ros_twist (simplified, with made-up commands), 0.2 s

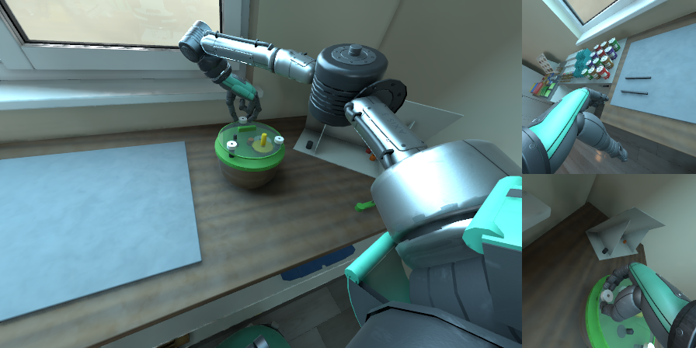R 621 -333 158, 0 -5 -100, -34 -94 4, 25, tips 13 26 124, 23 64 125, 7 69 126, -10 41 56, -22 41 51. L 389 428 212, 0 0 -100, -86 -51 0, 96, tips 15 12 123, 21 -106 124, 4 -106 125, -13 -107 122, -28 -104 102. Base. Head -35 35. Camera 160 -50 448, 54 -47 -70, -56 -82 12

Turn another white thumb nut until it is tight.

right_twist: {linear: {x: 0.000, y: 0.000, z: 0.000}, angular: {x: 0.00, y: 0.00, z: 0.00}}
right_gripper: {position: 0.031}
right_thumb: {thumb_x: 0.006, thumb_y: 0.005, thumb_z: 0.000}
right_index: {index_x: 0.004, index_y: 0.007, index_z: 0.000}
right_middle: {middle_x: 0.000, middle_y: 0.000, middle_z: 0.000}
right_ring: {ring_x: 0.000, ring_y: 0.000, ring_z: 0.020}
right_little: {little_x: -0.003, little_y: -0.004, little_z: 0.018}
left_twist: {linear: {x: 0.000, y: 0.000, z: 0.000}, angular: {x: 0.00, y: 0.00, z: 0.00}}
left_gripper: {position: 0.096}
left_thumb: {thumb_x: 0.000, thumb_y: 0.000, thumb_z: 0.000}
left_index: {index_x: 0.000, index_y: 0.000, index_z: 0.000}
left_middle: {middle_x: 0.000, middle_y: 0.000, middle_z: 0.000}
left_ring: {ring_x: 0.000, ring_y: 0.000, ring_z: 0.000}
left_little: {little_x: 0.000, little_y: 0.000, little_z: 0.000}
cmd_vel: {linear: {x: 0.000, y: 0.000}, angular: {z: 0.00}}
head: {pan: 0.00, tilt: 0.00}
